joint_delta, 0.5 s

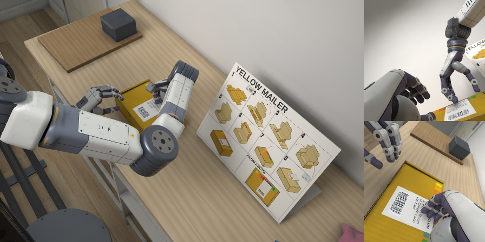R joints 50 27 -67 74 82 -64 -45, 536 -71 955, -12 -8 -99, 14 99 -10, 56, tips 15 11 124, 21 82 125, 4 82 126, -12 83 122, -28 85 109. L joints -13 14 -52 98 72 54 -62, 409 11 986, 85 -15 -50, -52 -11 -85, 24, tips 15 -27 125, 21 -66 125, 5 -66 125, -12 -67 122, -27 -69 110. Torso joints 899. Base. Camera 73 -798 1907, 38 51 -77, 80 -60 0

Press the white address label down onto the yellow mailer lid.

R467534485581471520545501t500500500i500500500m500500499r500500500 L445686583644569475548500t500499499i500500500m500500500r500500500l500500500 B500500500
